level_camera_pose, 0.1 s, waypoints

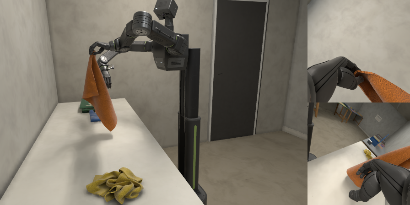R -335 255 1542, 1 100 0, 41 0 -91, 42, tips 12 12 104, 18 67 105, 3 67 105, -11 67 102, -23 69 92. L -373 20 1324, -67 70 -25, 70 71 8, 0, tips 14 -40 102, 19 -51 106, 5 -47 105, -10 -42 102, -23 -44 92. Base. Camera 1372, 0 24 97, 100 2 0
R416564636501600500541500409042t500500500i500500500m500500500r500500500l500500500 L407505581433570475570571508000t500500500i500500500m500500500r500500500l500500500 B500500500

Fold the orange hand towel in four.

R417563639504600501535499406049t501497500i500503500m500503500r500503500l500503500 Lt504470479i498526488m500510494r500499500 B500499500
